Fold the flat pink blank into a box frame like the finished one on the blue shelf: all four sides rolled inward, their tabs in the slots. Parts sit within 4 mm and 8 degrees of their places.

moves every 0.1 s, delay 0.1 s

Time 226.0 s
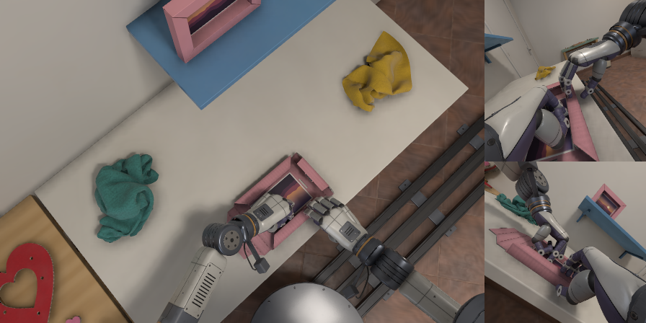C576 R541747274461583539440445558024t515528624i521566625m504566626r487567622l473569609e638707191 L526752274546589500437533430000t521456580i517452625m506456574r490460566l477461560e453700188

hold
L504504499497501498500
L504504499495501496500
Rm500504502 L504505499494500495500
R500508501 L504505498494500495500
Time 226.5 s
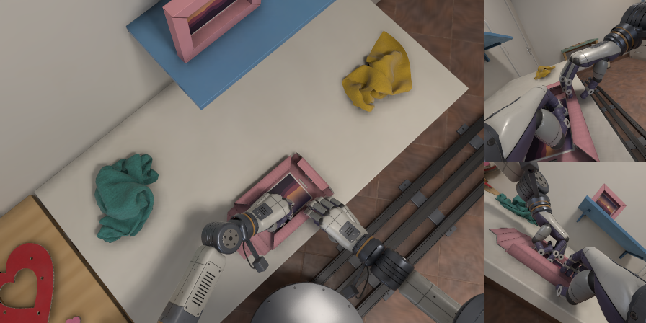C576 R541748274461583539440445558024t515528624i521566625m504567626r487567622l473569609e638707191 L526752274548588497437532429000t521456580i517452625m506456574r490460566l477461560e454700188

hold
R500507501 L505505498497501498500
hold
hold
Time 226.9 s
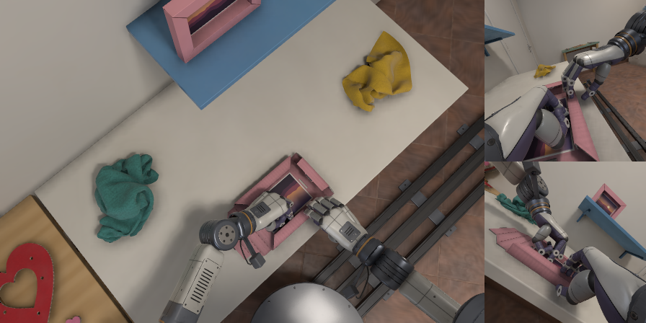C576 R541748274461583539440445558024t515528624i521566625m504567626r487567622l473569609e638706191 L526752274552585493439531427000t521456580i517452625m506456574r490460566l477461560e455701189

hold
Rm500499500
Rm500498500
R500506501499499499500
R501508501499497499500m500497500 L503505499500498500500
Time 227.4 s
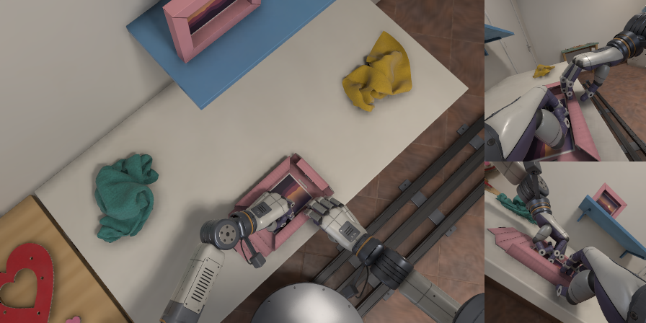C576 R541748274461584538440445559025t515528624i521566625m504570626r487567622l473569609e638707191 L527752274552585493439531428000t521456580i517451625m506456574r490460566l477461560e455701189

R501509501 L503506500
R501511501m500496499 L502506500499498500500i499496501
R501511501m500495499
R501511501
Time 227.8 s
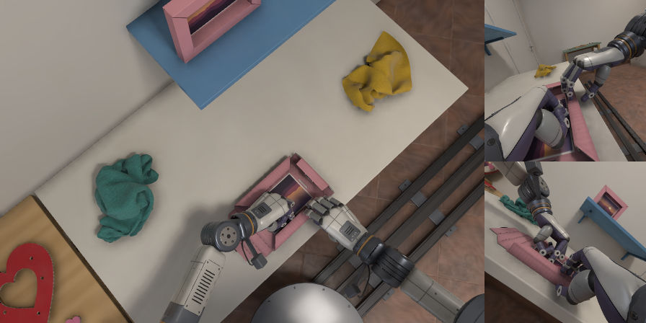C576 R541748274459583538439444556026t515528624i521567625m503570626r487567622l473569609e640706194 L527752274553585494441532426000t521456580i517452624m506456574r490460566l477461560e455701188

R501509501m501493499 L501506501
R501506500 Li499495501
R502503500498500499500m501492499 L500504502501500502500
R502500500500500501500m501491498 L499500503503500504500i499494501
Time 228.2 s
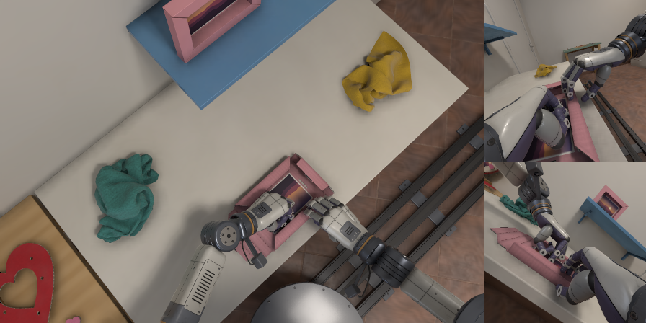C576 R542748274460583538439445557026t515528624i521567625m504570626r487567622l473569609e640706194 L527752274553585494441532426000t521456580i517453624m506456574r490460566l477461560e455701188

R502498499501500502500m501490498 L497497504505500506500e493491502
R502496498502500502500m500492498 L495495505506500506500i499493502e492490503
R502496498501500502500 L496495504505500505500i499497501
Rm499503500 L498498502503500503500i500501500
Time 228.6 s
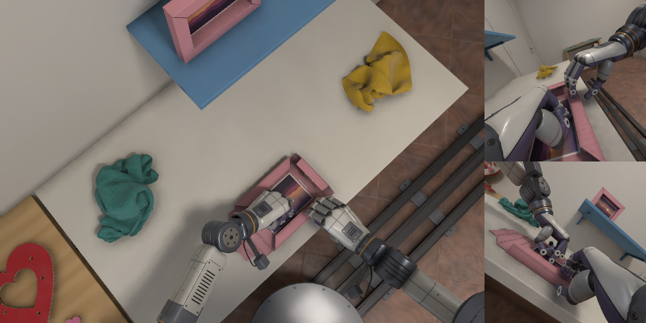C576 R542747274458582539440442556021t515528624i521566625m505561624r487567622l473569609e640705192 L526751276546589500438532428000t521456580i517450625m506456574r490460566l477461560e453699189

Rm500505501 L500499501
Rm500505501
hold
hold
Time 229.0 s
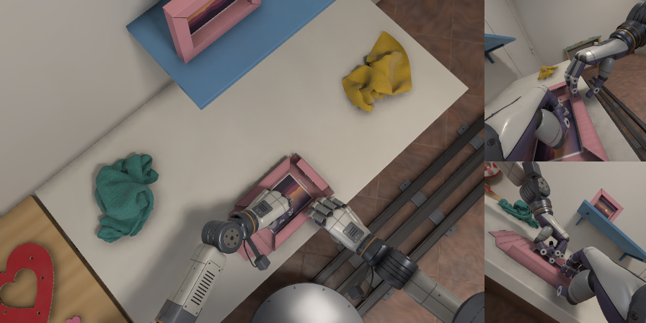C576 R542746274457581539441442556023t515528624i521566625m504566625r487567622l473569609e641704192 L525751276545589501438532429000t521456580i517451625m506456574r490460566l477461560e452698189

hold
R500500499 L500500499
R500500498
hold
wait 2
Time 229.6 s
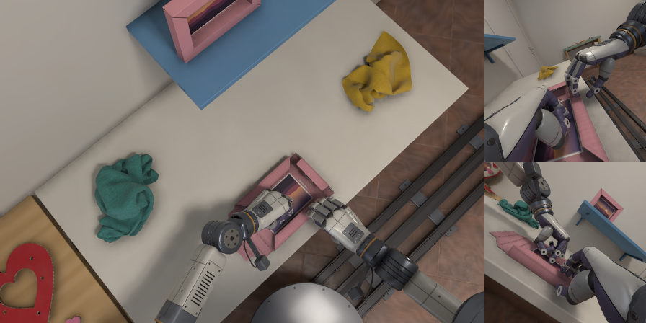C576 R542746273457581539441442556023t515528624i521566625m504566625r487567622l473569609e640704191 L525750276545589501438532429000t521456580i517452625m506456574r490460566l477461560e452698189

R508493505500494500500 L502495503500495501500
R514487509500489500500 L503490506501490502500
R516486512500486500500 L504490507501486503500
R512490512500486500500 L503496506501484503500e490487503
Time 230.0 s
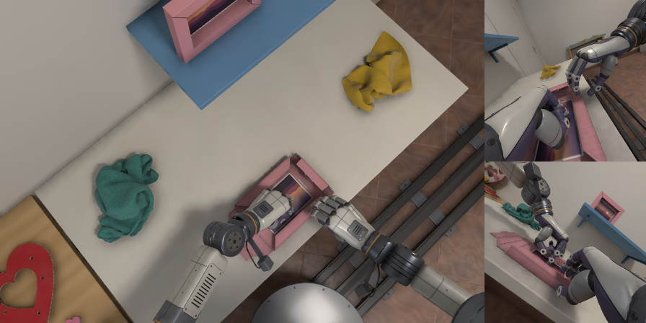C576 R545744275455581536437442551023t515528624i521566625m504566625r487567622l473569609e648700200 L526748277543590504442532425000t521456580i517452625m506456574r490460566l477461560e450696189

R510493512500485500500 L502499505501483502500
R508493513500484500500 L503499505501483501500
R509493514500483501500 L504498506501481502500
R510494516500482501500 L503499508501479503500
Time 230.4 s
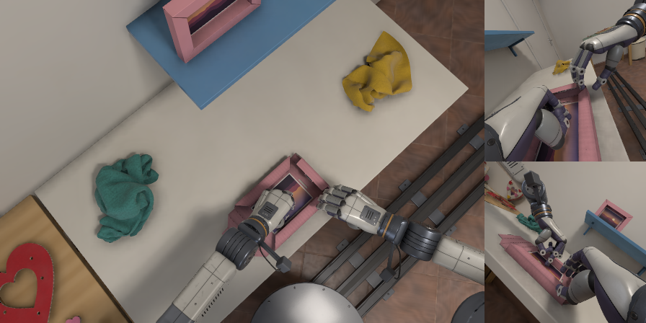C576 R549740279448581526428442537023t515528624i521566625m504566625r487567622l473569609e660688224 L527747280538591514458531415000t521456580i517452625m506456574r490460566l477461560e449695189

R510496519500480501500 L503500509502475504500
R508497523500477501500 L502500511502472505500
R507499526500475502500 L502501512501470505500e557539485
R506499527500475502500 L502502513499470503500e558529493
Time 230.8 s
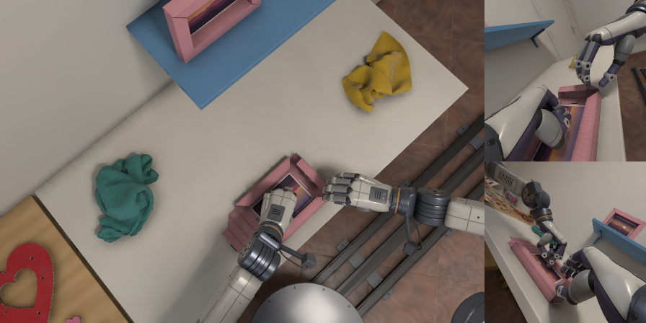C576 R552738285442580511421441516023t515528624i521566625m504566625r487567622l473569609e662670251 L528747284528592527485531406000t521456580i517452625m506456574r490460566l477461560e464713180

R505500524500478502500e475483546 L502504511498473501500e548518500
R503501521500481502500e480499529 L502505508497477499500e534508507
R502502517500484502500 L502505507496480498500e522501512
R500503518500484503500 L502505507496483498500e515497515
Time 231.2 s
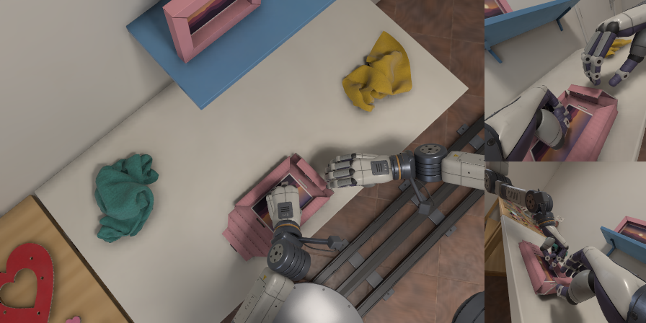C576 R554738294439579492422438492023t515528624i521566625m504566625r487567622l473569609e653662271 L528748288516593532519529406000t521456580i517452625m506456574r490460566l477461560e482721179

R498505520499482503500 L502504507497487498500e510495514
R496506522499481503500 L501504506497489499500e506494513
R494507524499479503500 L501506504498493499500e502495510
R492509525498477504500 L501509502e497496507
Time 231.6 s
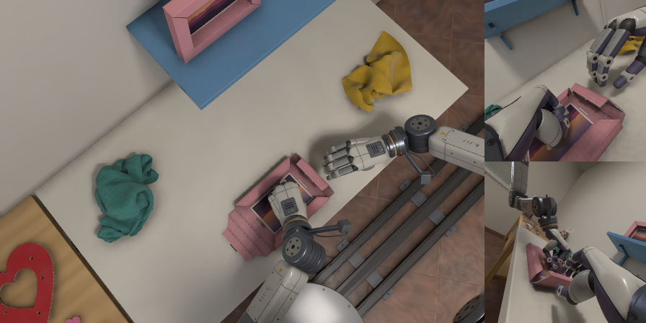C576 R554740301439576477429435474023t515528624i521566625m504566625r487567622l473569609e646674274 L529750291512594531539524411000t521456580i517452625m506456574r490460566l477461560e486719184

R488511524497476505500 L501511500e494497504
R485512521497476505500 L499510500e494497504
R483512515497479505500 L500511499e494497503
R483511509497484503500 L499514499e495497503
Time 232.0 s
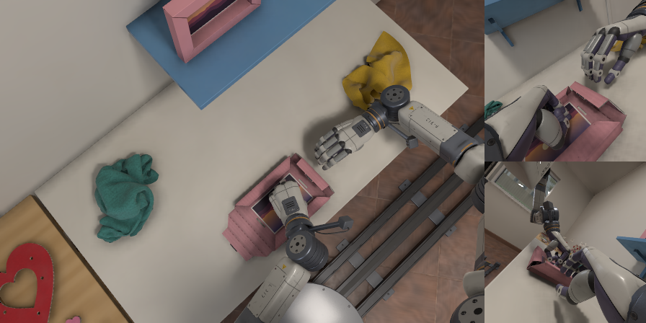C576 R551744310445571456444430456023t515528624i521566625m504566625r487567622l473569609e623692282 L529752291512594531541524412000t521456580i517452624m506456574r490460566l477461560e485718186

R487508504498490502500 L499515499e497498502
Le499500500
hold
hold
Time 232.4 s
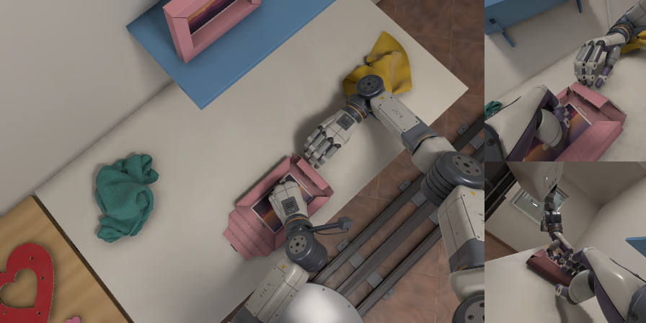C576 R546747311451568446453427450023t515528624i521566625m504566625r487567622l473569609e604695287 L529752291512594532541525412000t521456580i517453624m506456574r490460566l477461560e483716188

R499501502
L499515499
hold
R499501503 Li500498501
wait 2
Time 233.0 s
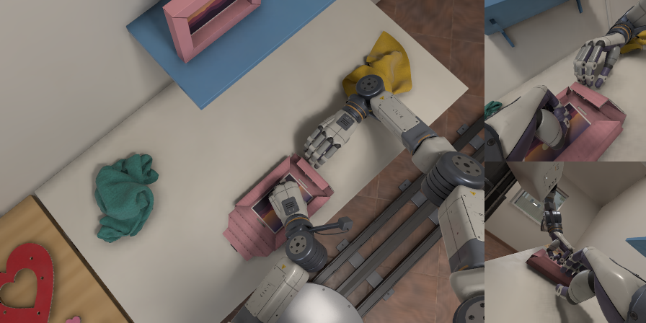C576 R546747311451568446453427450023t515528624i521566625m504566625r487567622l473569609e604695287 L529752291512594532541525412000t521456580i517453624m506456574r490460566l477461560e483716188

hold
R499502502499500501500 Li499497501
R498502501
R493501497503500497500
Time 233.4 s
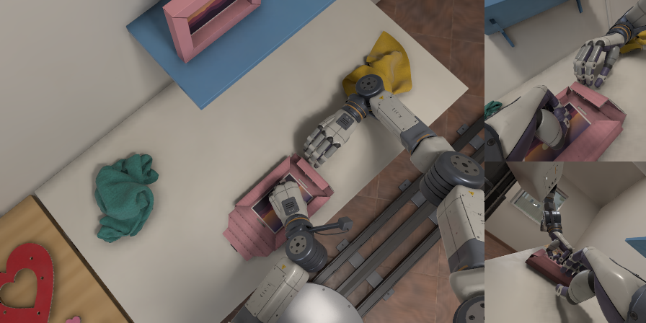C576 R546747311450567445454426451023t515528624i521566625m504566625r487567622l473569609e604695288 L529752291512594532541525412000t521456580i517453624m506456574r490460566l477461560e483716188

R489499492509500492500
R489498490511500489500
R491499491511500489500m500501500
R492501493511500490500
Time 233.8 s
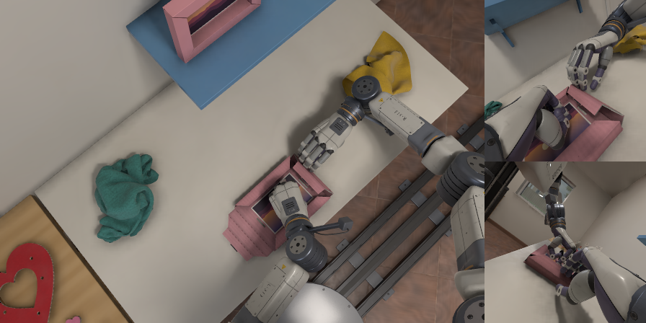C576 R543746308458578453447437443023t515528624i521566625m504565625r487567622l473569609e611693287 L529752291512594532541525412000t521456580i517452624m506456574r490460566l477461560e483716188

R492502495511500491500
R493503496510500491500m500502501 L499513499e499500501
R495503497509500491500 L499512499e497498503
R497504499506500494500m499502501 L499511500e497498502
